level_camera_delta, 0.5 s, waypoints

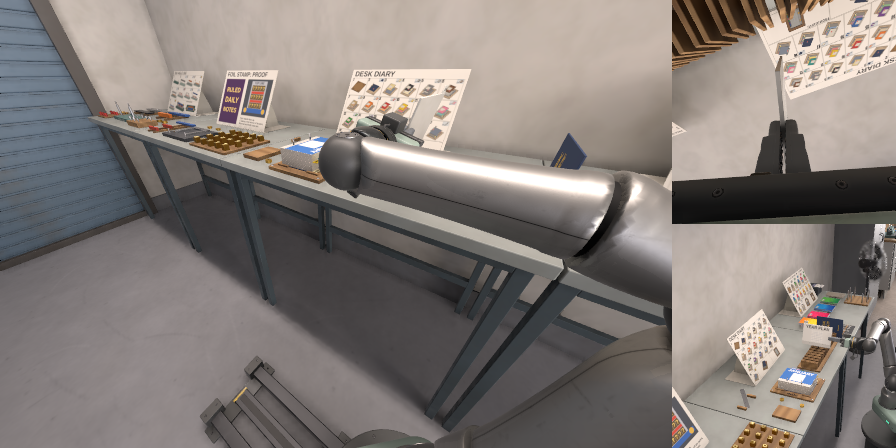R 144 102 485, 58 0 82, -78 -27 56, 3. Base. Head -9 34. Camera 256, 0 56 83, 100 0 0

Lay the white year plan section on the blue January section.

R390510576540499556497 B500500500
